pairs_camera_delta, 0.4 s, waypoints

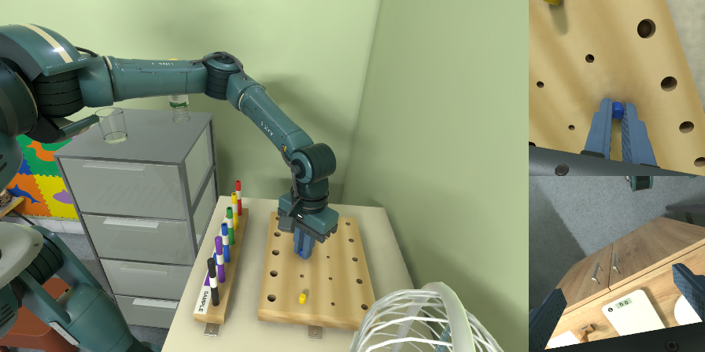R -317 180 27, -2 84 54, 38 -50 78, 110. L 80 154 629, -1 84 54, -70 -39 60, 11. Base. Camera 483, 2 -84 -54

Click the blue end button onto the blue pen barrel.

L: position x=-8 y=-26 z=-18 rotation rx=+0.0 ry=+0.0 rz=-0.1 grip=-11 | base forward=+0 left=+0 turn_left=+0.0
